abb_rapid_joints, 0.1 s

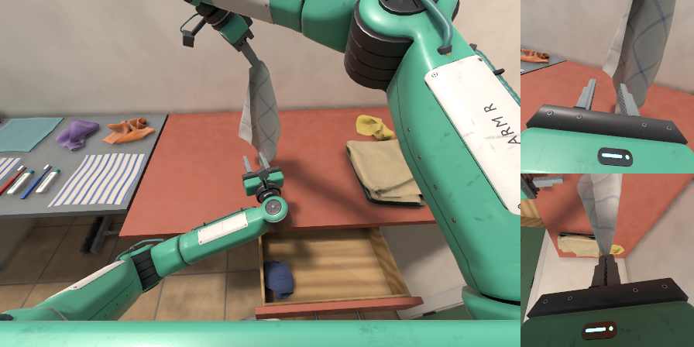R joints 113 -9 -103 46 86 -110 -68, 718 14 1230, 23 -52 -82, 91 41 0, 2. L joints 35 10 -68 105 126 92 -106, 608 21 984, 95 30 1, 30 -95 1, 40. Torso joints 656. Base. Head 0 48. Camera 135 1 1444, 67 0 -75, 0 -100 0
T_ROB_R: MoveAbsJ [113.3,-9.5,-103.0,45.9,85.9,-110.0,-67.7], vmax, fine, tool0;
T_ROB_R: g_MoveTo 2.2;
T_ROB_L: MoveAbsJ [34.6,10.1,-67.8,105.0,125.9,92.5,-106.0], vmax, fine, tool0;
T_ROB_L: g_MoveTo 39.6;
Set_torso [655.5];
Set_base [0.0,0.0,0.0];
Set_head [-0.1,48.1];

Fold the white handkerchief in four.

T_ROB_R: MoveAbsJ [113.1,-10.2,-103.0,44.9,85.8,-110.3,-67.2], vmax, fine, tool0;
T_ROB_R: g_MoveTo 5.0;
T_ROB_L: MoveAbsJ [34.7,8.0,-67.5,103.0,124.5,94.8,-106.3], vmax, fine, tool0;
Set_base [0.1,0.0,0.0];
Set_head [-0.2,48.1];
